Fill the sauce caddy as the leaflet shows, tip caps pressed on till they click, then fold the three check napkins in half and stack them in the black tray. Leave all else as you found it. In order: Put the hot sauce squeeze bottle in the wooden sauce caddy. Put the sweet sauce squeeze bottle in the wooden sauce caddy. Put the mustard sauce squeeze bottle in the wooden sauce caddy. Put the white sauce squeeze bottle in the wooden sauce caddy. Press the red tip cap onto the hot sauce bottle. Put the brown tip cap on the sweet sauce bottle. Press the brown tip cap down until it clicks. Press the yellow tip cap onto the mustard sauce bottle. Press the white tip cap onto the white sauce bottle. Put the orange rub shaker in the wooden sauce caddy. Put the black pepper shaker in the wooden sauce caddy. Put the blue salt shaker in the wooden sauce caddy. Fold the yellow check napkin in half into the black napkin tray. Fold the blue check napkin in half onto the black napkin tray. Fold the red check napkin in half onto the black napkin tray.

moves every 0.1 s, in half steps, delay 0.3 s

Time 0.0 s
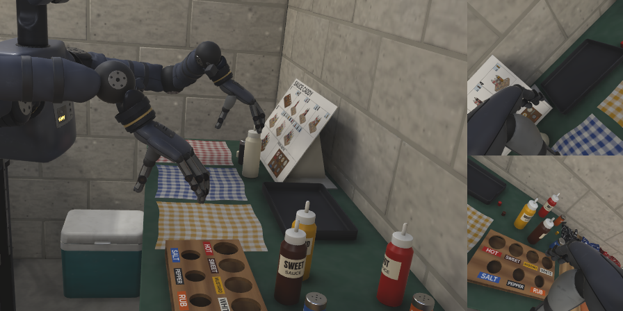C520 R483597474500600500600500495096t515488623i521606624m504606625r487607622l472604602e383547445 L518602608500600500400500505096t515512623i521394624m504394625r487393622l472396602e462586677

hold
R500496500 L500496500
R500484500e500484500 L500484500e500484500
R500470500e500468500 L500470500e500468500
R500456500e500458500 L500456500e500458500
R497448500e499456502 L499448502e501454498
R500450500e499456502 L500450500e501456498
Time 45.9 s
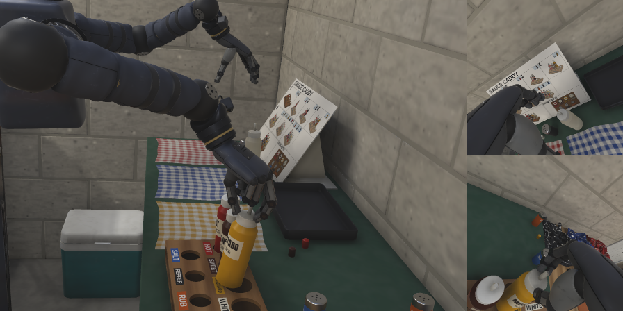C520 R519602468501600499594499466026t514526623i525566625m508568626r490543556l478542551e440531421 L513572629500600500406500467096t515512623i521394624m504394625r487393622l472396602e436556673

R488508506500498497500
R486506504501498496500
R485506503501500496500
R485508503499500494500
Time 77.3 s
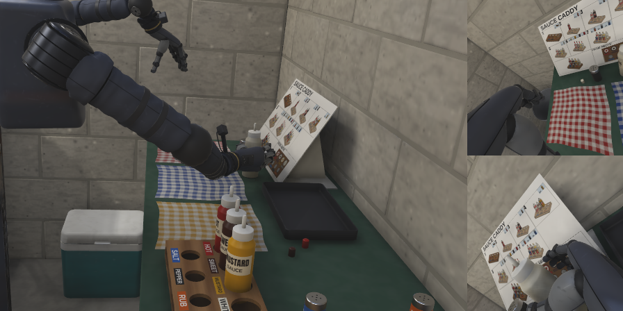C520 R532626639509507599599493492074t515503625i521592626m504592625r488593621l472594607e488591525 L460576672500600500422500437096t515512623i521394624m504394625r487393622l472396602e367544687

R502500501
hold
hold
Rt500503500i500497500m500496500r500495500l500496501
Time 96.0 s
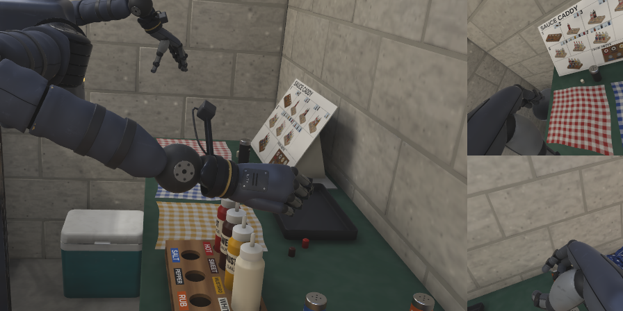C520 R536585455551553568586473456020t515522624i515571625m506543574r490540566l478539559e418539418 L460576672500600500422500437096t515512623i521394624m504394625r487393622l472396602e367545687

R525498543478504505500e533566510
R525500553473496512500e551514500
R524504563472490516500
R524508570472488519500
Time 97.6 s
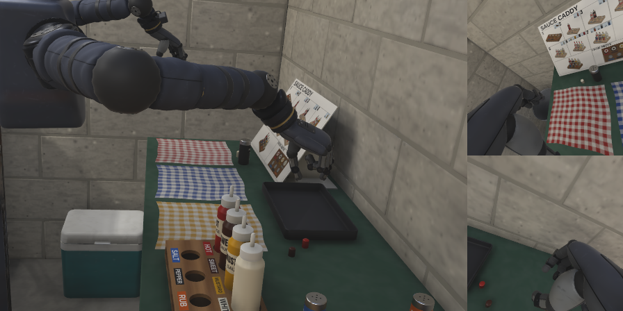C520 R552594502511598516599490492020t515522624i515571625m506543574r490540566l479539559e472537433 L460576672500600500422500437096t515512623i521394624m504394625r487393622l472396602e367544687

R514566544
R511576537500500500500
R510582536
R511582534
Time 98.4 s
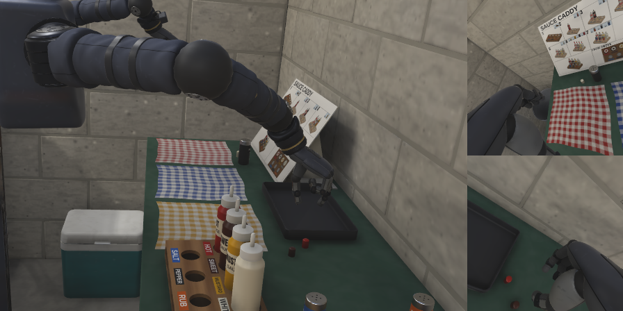C520 R558619523499600500600501500020t515522624i515571625m506543574r490540566l479539559e495538459 L460576672500600500422500437096t515512623i521394624m504394625r487393622l472396602e367544687

R503536515
R504524511
R503516505
R500506503
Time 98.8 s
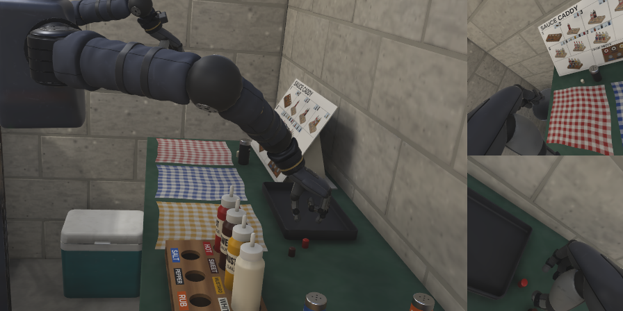C520 R560632528499600500600501500020t515522624i515571625m506543574r490540566l479539559e500544466 L460576672500600500422500437096t515512623i521394624m504394625r487393622l472396602e367544687

hold
hold
hold
R500508500t500501500i500499500
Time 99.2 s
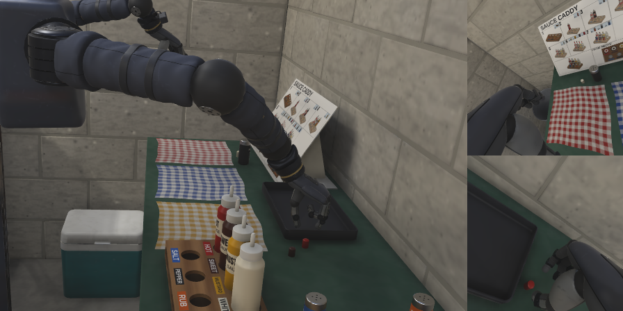C520 R561636530500600500600500500020t515522624i515571625m506543574r490540566l479539559e501546469 L460576672500600500422500437096t515512623i521394624m504394625r487393622l472396602e367544687

R500518500t501509499i501492499m500500499r500500499l500500499
R500526500t500503500i500497500m500500501l500500501
R501528498t501509498i501492498m500500499r500500499l500500499
R501530498t499498500i499502500m500500501r500500501l500500501
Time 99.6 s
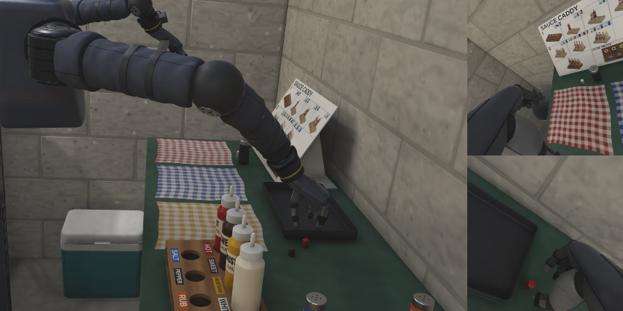C520 R560637530500600500600500500019t515523624i515570625m506543574r490540566l479539559e501547469 L460576672500600500422500437096t515512623i521394624m504394625r487393622l472396602e367544687

R500532500
R499528502t499496501i499504501
R500522500
R501514498
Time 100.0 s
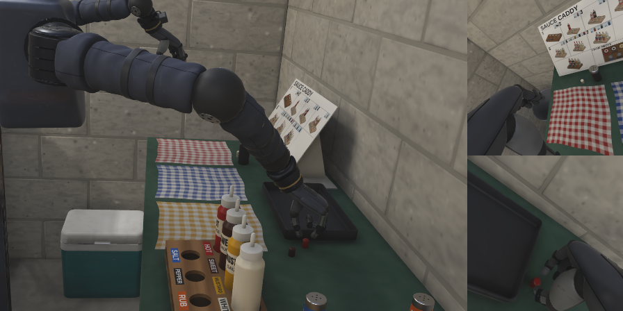C520 R561643529500600500600500500011t515528623i516566624m506543574r490540566l479539559e501550471 L460576672500600500422500437096t515512623i521394624m504394625r487393622l472396602e367544687

R498508499r500500499
hold
R500500500
hold
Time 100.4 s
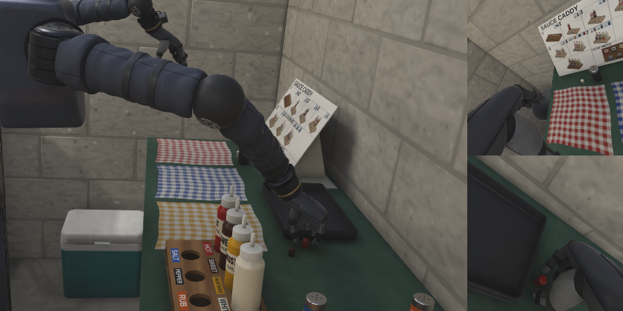C520 R561648530500600500600500500015t515525624i515568625m506543575r490540567l479539560e501553472 L460576672500600500422500437096t515512623i521394624m504394625r487393622l472396602e367544687

hold
R500500500t500504500i500497500
Rt500505500i500496500
Ri500496500
Rt500504500i500496500
Rt500504500i500496500
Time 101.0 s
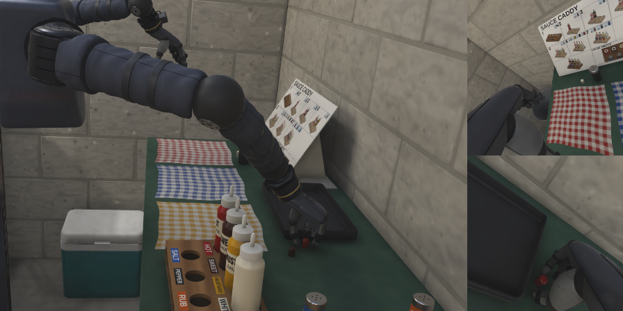C520 R561648530500600500600500500013t515527624i515567625m506543575r490540566l479539560e501553472 L460576672500600500422500437096t515512623i521394624m504394625r487393622l472396602e367544687

Ri500496500
Rt500504500i500496500
Rt501500500i500499500
Rt501505498i501495498m500500499l500500499
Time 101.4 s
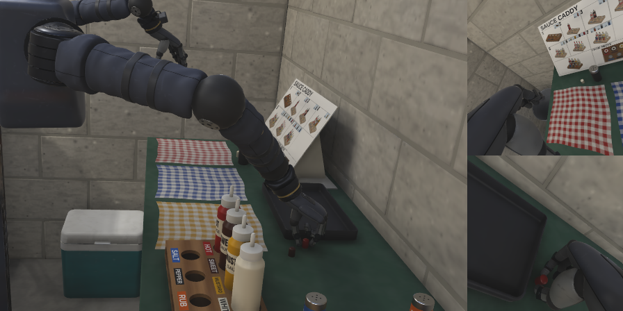C520 R561648530500600500600500500005t515532624i515562625m506543575r490540566l479539560e501553472 L460576672500600500422500437096t515512623i521394624m504394625r487393622l472396602e367544687

Rt501510497i502490497m500500497r500500497l501500497
Rt501514495i502487495
Rt501513496i502488496m500500497r500500497l501500497
Rt501513496i502488496m500500497r500500497l501500497
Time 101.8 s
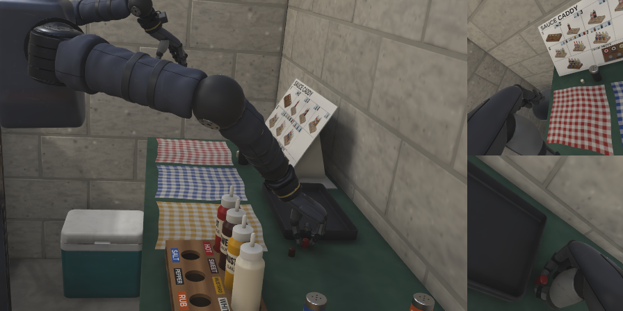C520 R561648530500600500600500500003t515533624i516560625m506543574r490540566l478539559e501553472 L460576672500600500422500437096t515512623i521394624m504394625r487393622l472396602e367544687

Rm500500497
Rm500500497r500500497l500500498
Rm500500497r500500497l500500498
hold
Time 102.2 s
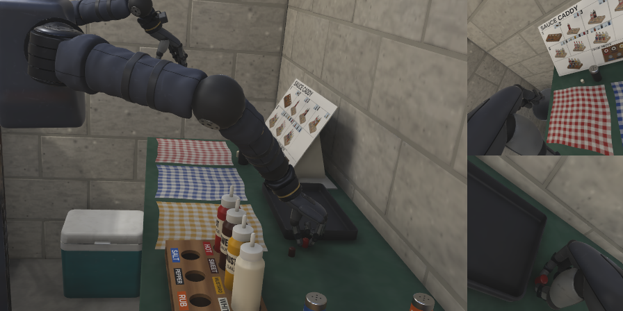C520 R561648530500600500600500500002t515534624i516559625m506544570r490540561l479539555e501553472 L460576672500600500422500437096t515512623i521394624m504394625r487393622l472396602e367544687

Rt502513496m500500497r500501498l500501498
R500492500
R500484500m500500497
R500474500m500501498r499501499l500501499
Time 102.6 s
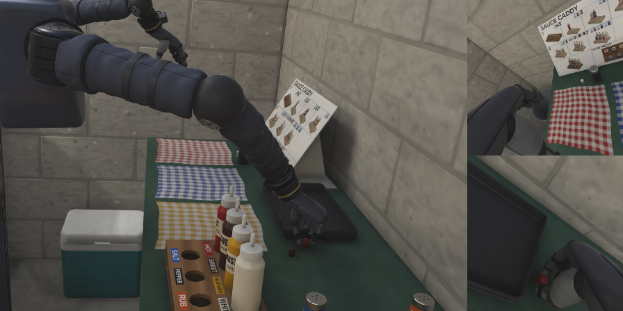C520 R561648530500600500600500500002t515535624i516560625m506544567r490540558l479539553e501553472 L460576672500600500422500437096t515512623i521394624m504394625r487393622l472396602e367544687

R498464499
R500452500
R499442502m500501499r500501499l500501499
R500432500e497460485
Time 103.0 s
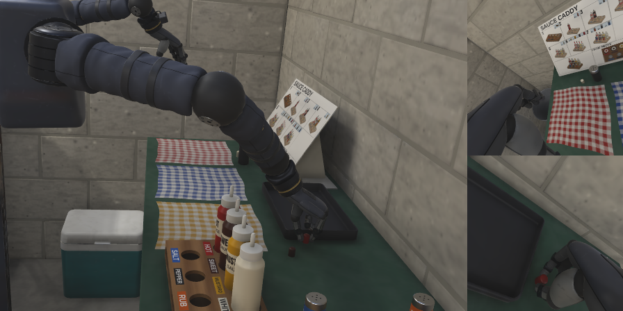C520 R560644530500600500600500500002t515535624i516560625m507544563r490541557l478541552e501552471 L460576672500600500422500437096t515512623i521394624m504394625r487393622l472396602e367544687

R498424499e492454484
R494420495
R488422493
R476426489
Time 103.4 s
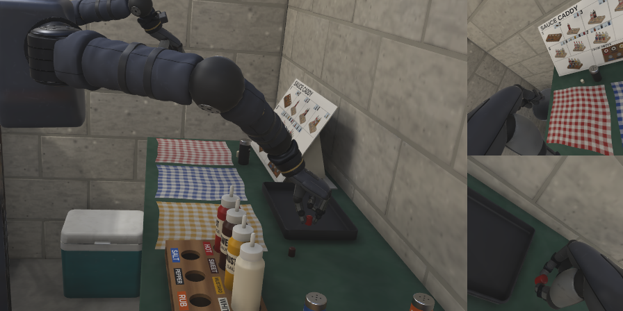C520 R561631530500600500600500500003t515535624i516560625m507546563r490542556l478542551e500545468 L460576672500600500422500437096t515512623i521394624m504394625r487393622l472396602e367544687

R465434483500498500500
R454442474500496500500
R446448468500496500500
R438456466500496500500
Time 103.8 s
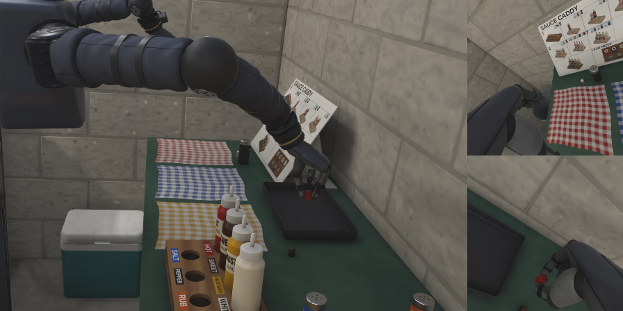C520 R557614528500600500600500500003t515535624i516560625m507546562r490542556l478542551e497536462 L460576672500600500422500437096t515512623i521394624m504394625r487393622l472396602e367545687

R432458464499494502500t503513496r500501500
R431460461e447494441
R431460461500496503500e443500443
R429462461502494501500e438512443
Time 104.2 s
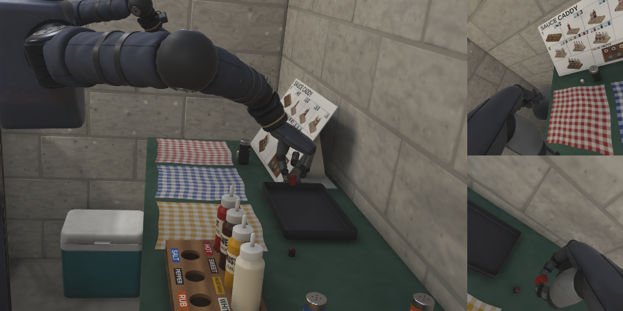C520 R545604521501600500600499504003t515535624i516560625m507546562r490542556l478542551e489533450 L460576672500600500422500437096t515512623i521394624m504394625r487393622l472396602e367545687

R430464463
R436476465499496502500
R442492467
R450508473
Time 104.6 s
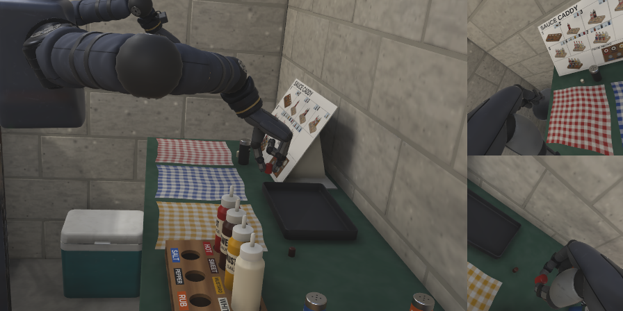C520 R529595513501600501600499507003t516535624i516560625m507546562r490543556l478542551e476534437 L460576672500600500422500437096t515512623i521394624m504394625r487393622l472396602e367544687

R459520478
R466524481
R474522485
R482516491
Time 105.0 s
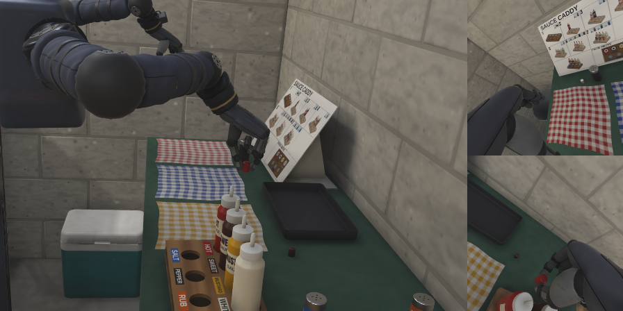C520 R517594506500600500600500509003t516535624i516560625m507546562r490543556l478542551e464540428 L460576672500600500422500437096t515512623i521394624m504394625r487393622l472396602e367544687

R489510494500500500500
hold
R498502499
hold
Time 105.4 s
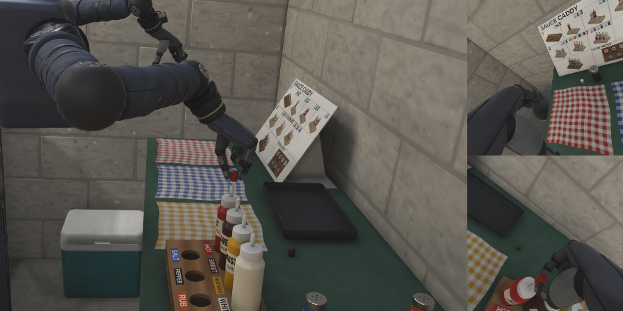C520 R512598503500600500600500509003t516535624i516560625m507546562r490543556l478542551e458544425 L460576672500600500422500437096t515512623i521394624m504394625r487393622l472396602e367544687

hold
R500502497
R500504497
R500504497
R500506500
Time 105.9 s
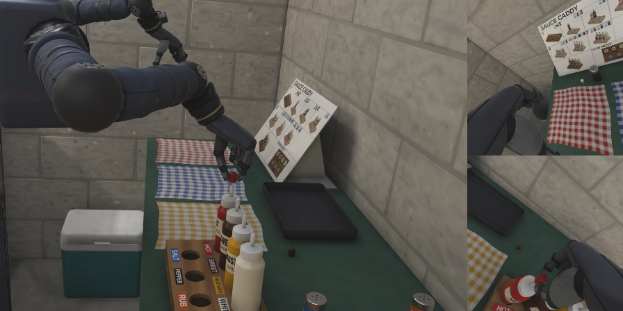C520 R512599503500600500600500509003t516535624i516560625m507546562r490543556l478542551e457544425 L460576672500600500422500437096t515512623i521394624m504394625r487393622l472396602e367544687

R500506500
R500506500
R500506500
R500508500
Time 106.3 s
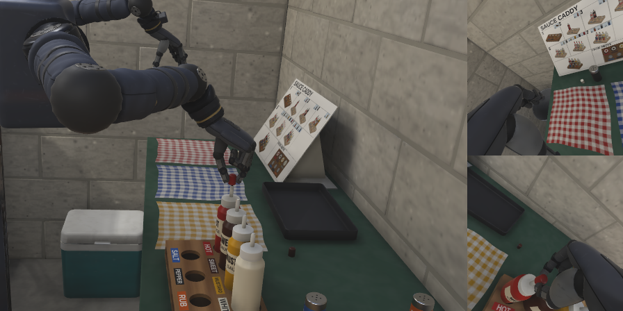C520 R512600502500600500600500509003t516535624i516560625m507546562r490543556l478542551e457544425 L460576672500600500422500437096t515512623i521394624m504394625r487393622l472396602e367544687

R500508500
R500506500
R500506500
R500506500
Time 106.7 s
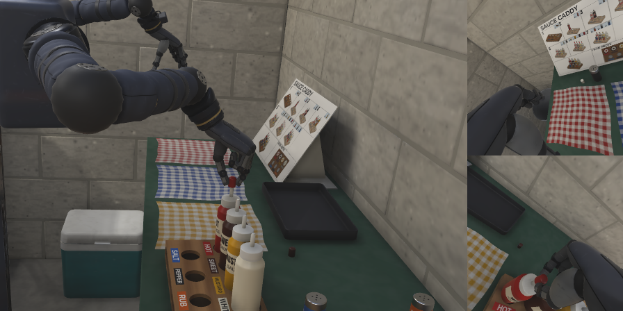C520 R512601502500600500600500509003t516535624i516560625m507546562r490543556l478542551e457545425 L460576672500600500422500437096t515512623i521394624m504394625r487393622l472396602e367544687

R500506500
R500506500
R500504500
R500504500
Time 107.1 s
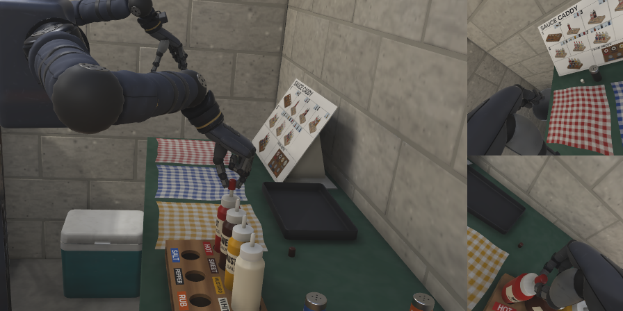C520 R512603502500600500600500509003t516535624i516560625m507546562r490543556l478542551e457545425 L460576672500600500422500437096t515512623i521394624m504394625r487393622l472396602e367544687

hold
hold
Rt502516494i502484494m500499501
Rt504527488i505473487r500500501l501499501
